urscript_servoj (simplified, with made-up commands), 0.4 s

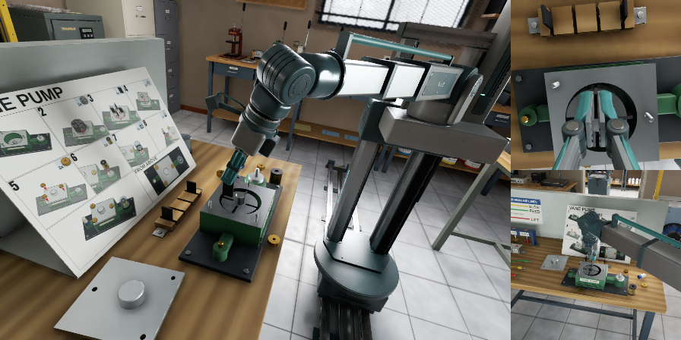R joints 36 92 149 149 -17 -81 57, 656 -528 126, -2 -35 -94, -100 5 0, 3. Torso joints 676. Base. Camera 1087 -390 411, -85 -17 -51, -26 96 12
servoj([0.6347, 1.6140, 0.149, 0.149, -0.2984, -1.4194, 1.0015])
rq_move(248)
set_torso([0.676])
set_base([0.000, 0.000, 0.0000])

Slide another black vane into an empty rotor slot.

servoj([0.6330, 1.5755, 0.149, 0.149, -0.3025, -1.3856, 1.0233])
rq_move(255)
